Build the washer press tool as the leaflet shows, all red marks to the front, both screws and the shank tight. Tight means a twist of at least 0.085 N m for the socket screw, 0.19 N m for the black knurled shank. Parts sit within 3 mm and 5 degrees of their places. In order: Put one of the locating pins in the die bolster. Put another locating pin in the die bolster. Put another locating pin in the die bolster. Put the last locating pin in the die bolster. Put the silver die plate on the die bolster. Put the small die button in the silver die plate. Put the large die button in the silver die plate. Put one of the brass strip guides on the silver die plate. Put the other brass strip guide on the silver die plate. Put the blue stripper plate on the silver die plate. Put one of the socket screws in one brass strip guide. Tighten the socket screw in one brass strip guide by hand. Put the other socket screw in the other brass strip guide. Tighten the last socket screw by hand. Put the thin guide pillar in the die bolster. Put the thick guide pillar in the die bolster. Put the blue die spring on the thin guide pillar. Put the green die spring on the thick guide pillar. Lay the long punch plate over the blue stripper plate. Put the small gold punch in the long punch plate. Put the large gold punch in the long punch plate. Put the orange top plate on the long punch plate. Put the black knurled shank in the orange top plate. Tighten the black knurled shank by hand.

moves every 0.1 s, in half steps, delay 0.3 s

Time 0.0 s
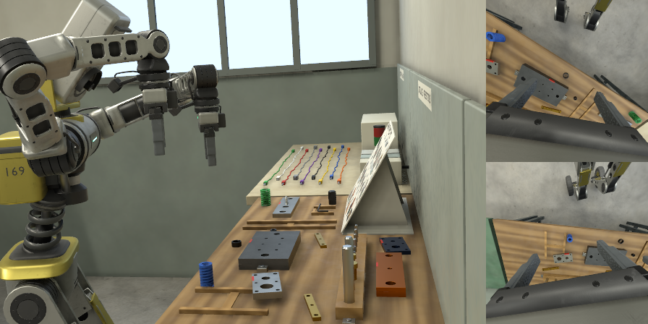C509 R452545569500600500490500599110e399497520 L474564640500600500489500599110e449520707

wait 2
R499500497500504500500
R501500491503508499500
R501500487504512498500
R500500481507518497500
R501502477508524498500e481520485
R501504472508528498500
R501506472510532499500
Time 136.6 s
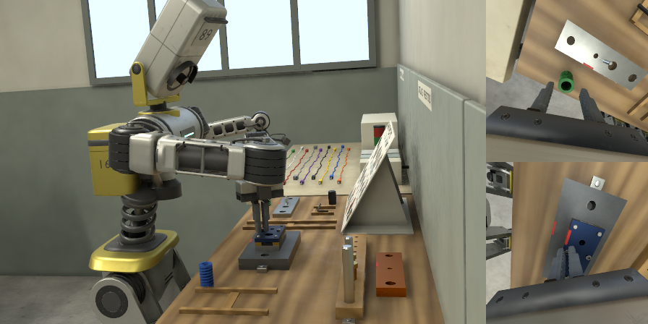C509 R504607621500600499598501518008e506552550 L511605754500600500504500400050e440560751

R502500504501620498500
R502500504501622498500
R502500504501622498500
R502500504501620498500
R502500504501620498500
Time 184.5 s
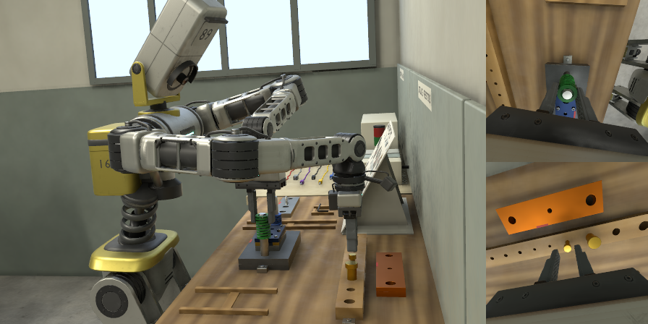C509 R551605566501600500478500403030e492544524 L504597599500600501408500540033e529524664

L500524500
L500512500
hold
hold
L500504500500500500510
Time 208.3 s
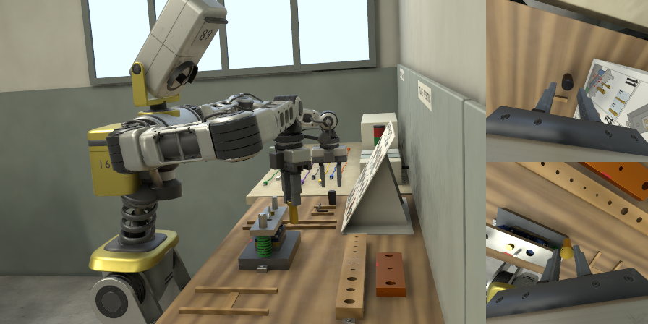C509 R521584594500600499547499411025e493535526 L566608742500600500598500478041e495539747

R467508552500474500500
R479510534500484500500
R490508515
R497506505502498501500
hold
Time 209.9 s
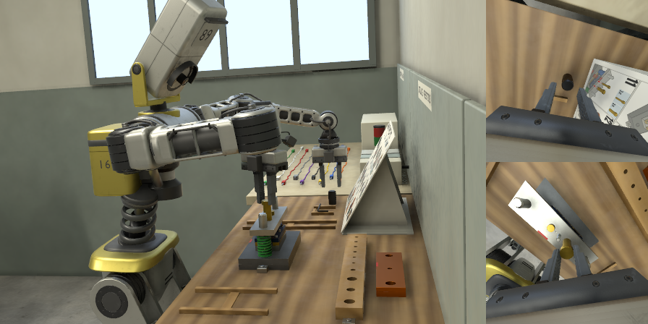C509 R508588614500600500573500431025e503535542 L566608742500600500598500478041e495539747

R500542500
R500548500
R500534500
R500516500
R500504500
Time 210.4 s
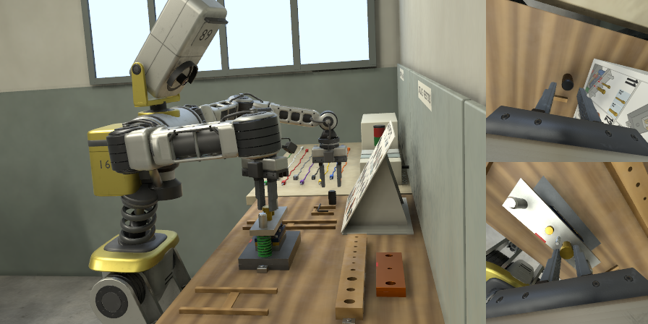C509 R508593614500600500573500431025e503537542 L566608742500600500598500478041e495539747

hold
hold
R500504500500500500510
R500504500500500500508
hold
hold
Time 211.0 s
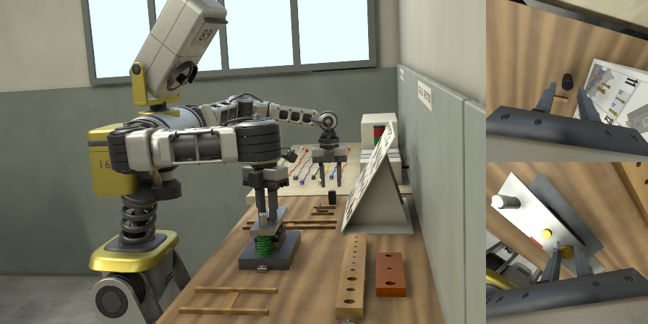C509 R508598614500600500573500431025e504540542 L566608742501600500598500478041e495539747

R500490500
R500470500
R507454493498498499500
R522450483500494500500
R545460467500490500534
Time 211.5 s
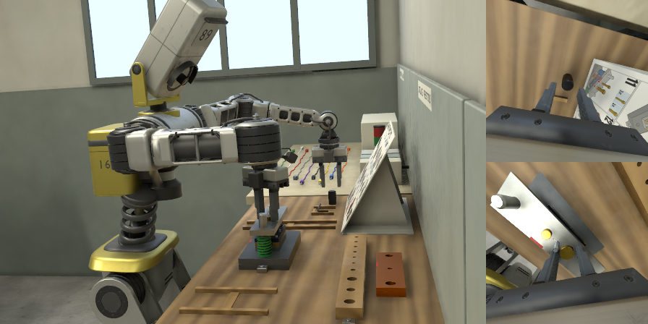C509 R508598614500600500573500431033e504540542 L566608742500600500598500478041e495539747

R566478452500484500500
R581496440499480502500
R588510433500478500500
R591522432500478500500
R591530432500478500500
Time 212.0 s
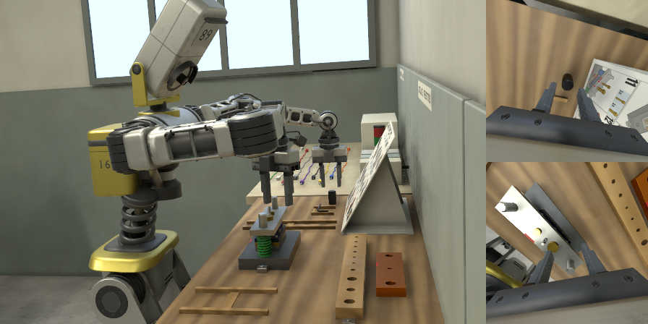C509 R517587608500600500578500437067e501535538 L566608742500600500598500478041e495539747

R592536433498478499500
R592542430499478497500
R593544431501476498500
R592546433500476500500
R587546437498478499500
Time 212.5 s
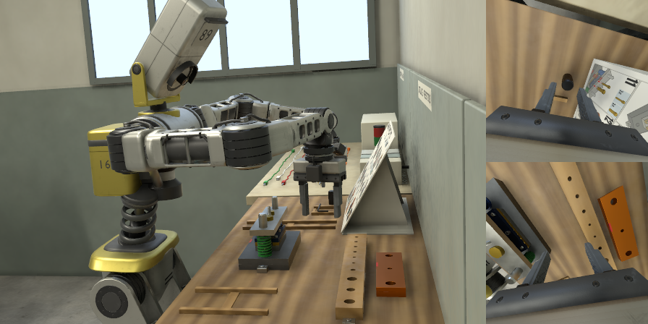C509 R541593590499600500589501454067e498540532 L566608742500600500598500478041e495539747

R580544442499480497500
R565540454499484497500
R546536468498488499500
R527528484501492498500
R510518495
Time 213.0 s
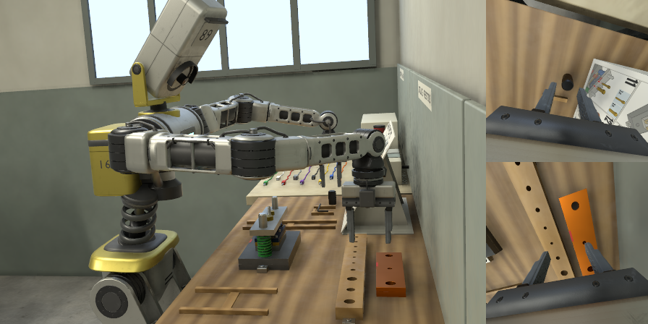C509 R564605572499600500596501472067e501546537 L566608742500600500598500478041e495539747

R504508500
R501504503498500499500
hold
hold
hold
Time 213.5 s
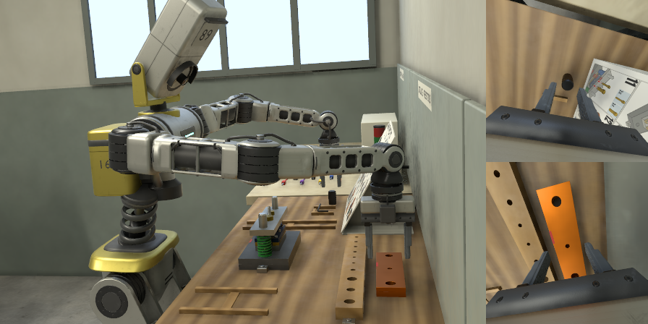C509 R571611567500600500598500478067e503550542 L566608742500600500598500478041e495539747

R501510498500502500507
R499524497
R499544497
R501552498
R500538500
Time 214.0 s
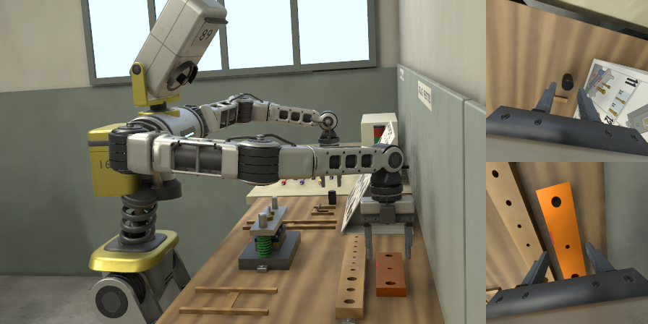C509 R571612567500600500597500478074e503550542 L566608742500600500598500478041e495539747

R500516500
R500504500
hold
hold
R499500502500500500460
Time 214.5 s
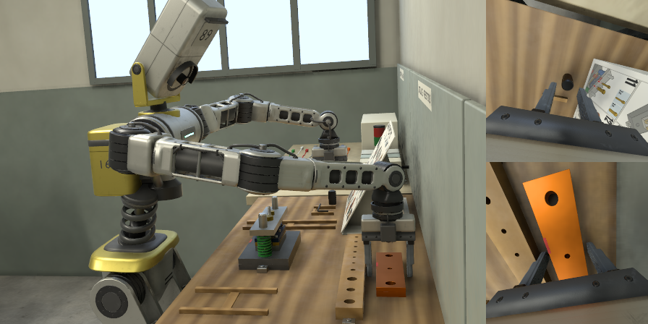C509 R571622567500600500597500477074e503555544 L566608742500600500598500478041e495539747

R500500500500500500460
R500500500500500500460
hold
hold
R500500500500500500490
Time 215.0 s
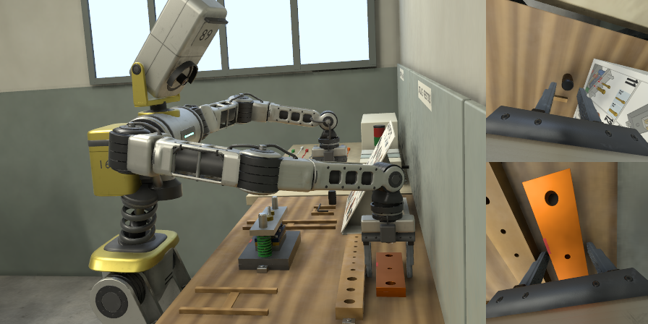C509 R571622567500600500597500477074e503555544 L566608742500600500598500478041e495539747

R500500500500500500490
R500500500500500500490
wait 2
R500484500
R499468502
R487446513
R470434528
R447428547
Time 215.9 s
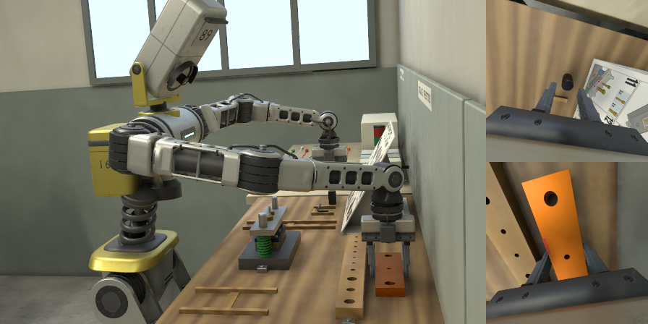C509 R571622567500600499597500477058e503555544 L566608742500600500598500478041e495539747

R427428563
R415428574e488458471
R411426576
R410430578
R409434580
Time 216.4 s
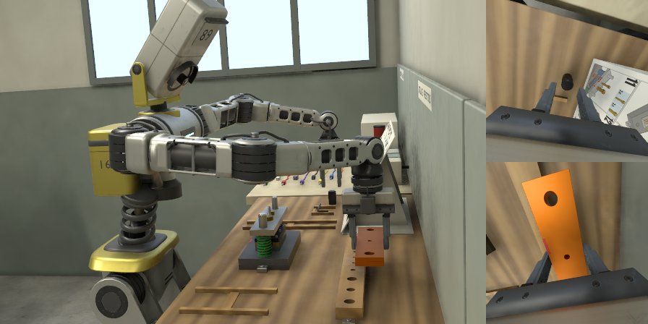C509 R560606576500600499597499477058e500547536 L566608742500600500598500478041e495539747

R409442580
R409452580
R409468580
R412482579
R418494573
